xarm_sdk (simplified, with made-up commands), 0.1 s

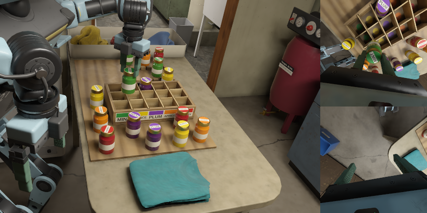R 379 -324 1040, 0 0 -100, 0 100 0, 110. L 385 226 968, 0 0 -100, 96 -27 0, 42. Base. Camera 625 -697 1470, -10 83 -55, 97 21 13
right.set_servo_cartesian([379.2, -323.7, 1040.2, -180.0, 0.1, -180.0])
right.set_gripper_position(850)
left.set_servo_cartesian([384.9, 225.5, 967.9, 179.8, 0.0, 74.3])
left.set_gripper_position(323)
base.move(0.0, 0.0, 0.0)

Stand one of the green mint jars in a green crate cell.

right.set_servo_cartesian([379.0, -323.7, 1039.7, -180.0, 0.1, -180.0])
left.set_servo_cartesian([377.6, 196.4, 947.9, 180.0, 0.3, 74.3])
left.set_gripper_position(264)
base.move(-0.1, 0.0, 0.0)
